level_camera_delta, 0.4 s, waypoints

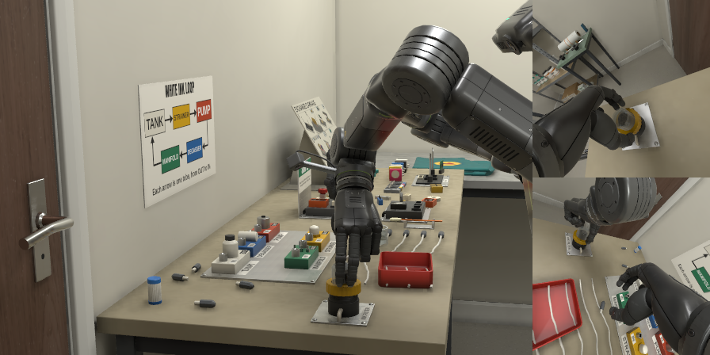R 164 291 1447, 0 100 0, -83 0 -56, 42, tips 15 18 124, 24 75 125, 6 75 125, -10 40 66, -21 39 60. L 120 370 1211, -7 100 0, 1 0 100, 57, tips 16 -11 124, 24 -82 126, 7 -83 125, -10 -40 66, -22 -40 59. Base. Camera 445, 0 17 99, 100 2 0

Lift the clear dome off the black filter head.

R500500500500500500499t500500500i500500501m500500500r500500500l500500500 L500500500500500500489t500494500i500506500m500506500r500500500l501501501 B500500500
